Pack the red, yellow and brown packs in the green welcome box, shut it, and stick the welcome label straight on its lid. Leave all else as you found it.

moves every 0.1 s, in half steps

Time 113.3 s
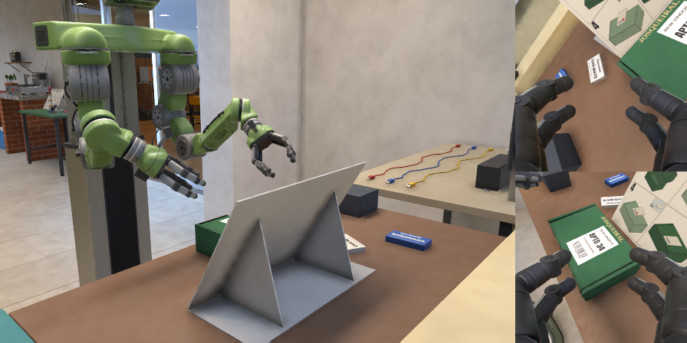C514 R459572514579557523528500404061t518461646i518538647m482538647r482462647e381561567 L516572570549557434419558491060t519538647i518462647m482462647r482538647e437574659

done
